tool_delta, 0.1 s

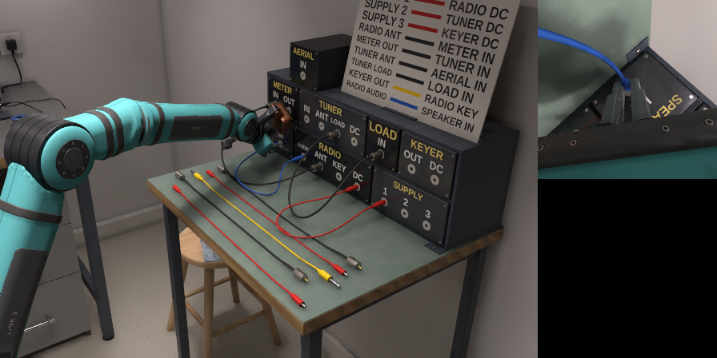R 6 642 1506, 40 58 71, -47 -53 71, 11. Camera 688, 0 45 89, 100 1 0

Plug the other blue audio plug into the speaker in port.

R493500508500500500489
